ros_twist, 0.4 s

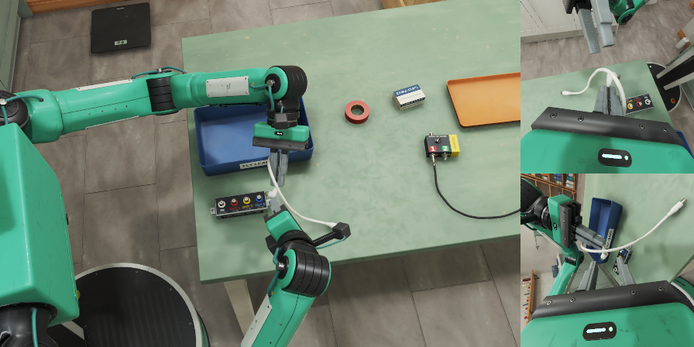R 567 -52 175, 7 84 -53, 33 -52 -79, 36. L 587 32 148, -32 -64 -70, -86 51 -8, 5. Camera 442 -522 1173, 10 49 -87, 95 -30 -6

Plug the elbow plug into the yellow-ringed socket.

right_twist: {linear: {x: -0.002, y: 0.037, z: -0.025}, angular: {x: 0.27, y: 0.57, z: -0.07}}
right_gripper: {position: 0.036}
left_twist: {linear: {x: 0.000, y: 0.000, z: 0.000}, angular: {x: 0.00, y: 0.00, z: 0.00}}
left_gripper: {position: 0.000}
